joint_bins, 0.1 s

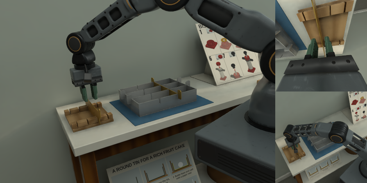R joints -26 50 68 0 62 42, 578 258 83, 0 0 -100, 26 97 0, 23. Torso joints 500. Base. Camera -149 638 374, 73 -60 -34, -66 -75 -8

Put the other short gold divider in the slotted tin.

128 130 128 128 126 128 63 128 128 128 128
